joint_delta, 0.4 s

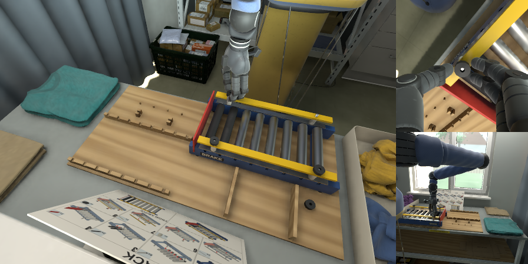R joints 94 49 -115 131 -71 -13 136, 529 -243 138, 0 0 -100, 84 55 0, 30, tips 0 -27 177, 15 25 178, -15 26 179. Torso joints 824. Base. Camera 1105 -225 653, -57 -14 -81, -24 97 0

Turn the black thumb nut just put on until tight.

R506495483494513500066501t500500500i500500500m500500500 T506 B500500500
